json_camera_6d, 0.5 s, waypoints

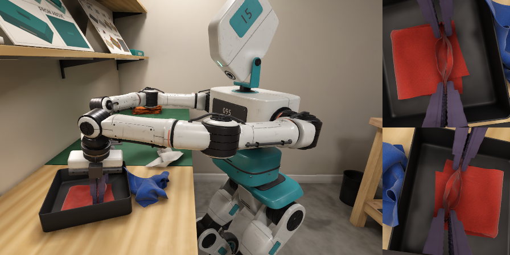R -304 182 729, 4 100 -4, -93 2 -37, 8. L -278 217 629, -17 88 44, 94 2 33, 5. Base. Camera 443, 2 -95 -31
{"right": {"position": [-0.304, 0.182, 0.729], "rotation": [0.365, -0.053, -0.930, -0.930, 0.024, -0.366], "gripper": 0.008}, "left": {"position": [-0.278, 0.217, 0.629], "rotation": [-0.287, -0.472, 0.833, 0.942, 0.016, 0.334], "gripper": 0.005}, "base": [0.000, 0.000, 0.000]}

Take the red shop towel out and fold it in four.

{"right": {"position": [-0.316, 0.151, 0.715], "rotation": [0.395, -0.054, -0.917, -0.918, -0.065, -0.392], "gripper": 0.004}, "left": {"position": [-0.285, 0.186, 0.616], "rotation": [-0.269, -0.475, 0.838, 0.930, 0.098, 0.354], "gripper": 0.000}, "base": [0.000, 0.000, 0.000]}
